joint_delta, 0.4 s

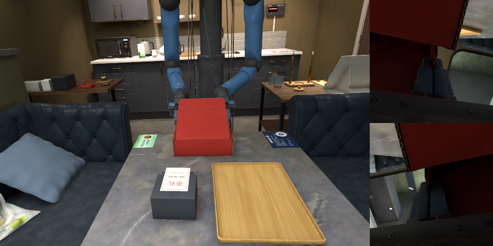R joints -16 -18 94 -86 -13 90, 512 -145 864, 97 4 -25, -4 100 3, 7. L joints -39 -12 89 -82 -42 95, 500 68 862, 96 8 -26, -9 100 -3, 7. Torso joints 726. Base. Camera 1431 4 1226, -92 -12 -37, -11 99 -5

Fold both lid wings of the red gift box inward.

R496512417054450951497 L488513417340477668498 B500500500
